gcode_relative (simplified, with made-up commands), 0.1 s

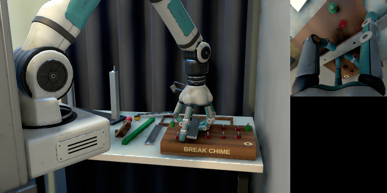R 572 -23 58, 1 0 -100, 55 -83 0, 31, tips 0 -24 132, 95 -31 143, 14 18 133, -14 18 133, -98 -32 141. Base. Camera -286 -704 448, 66 71 -25, 73 -69 -2

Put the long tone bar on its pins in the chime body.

G91 G1 X-0.1 Y0.1 Z-2.5 A0.0 B0.0 C0.0 S15.6
